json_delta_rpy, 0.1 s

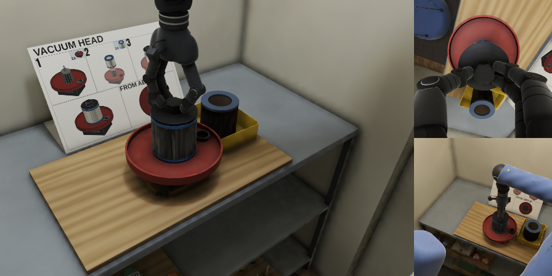R 743 -11 236, 0 0 -100, 94 34 0, 35, tips 0 -29 175, 15 28 178, -15 28 178. Base. Camera 116 386 679, 63 -50 -59, -59 -80 5

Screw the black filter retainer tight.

{"arm": {"rotation": {"roll": -0.1, "pitch": -0.4, "yaw": 8.4}, "grip": 0.26, "thumb": {"thumb_x": 0.0, "thumb_y": -1.7, "thumb_z": 0.0}, "index": {"index_x": 0.0, "index_y": 1.8, "index_z": 0.1}, "middle": {"middle_x": 0.0, "middle_y": 1.8, "middle_z": 0.1}}}
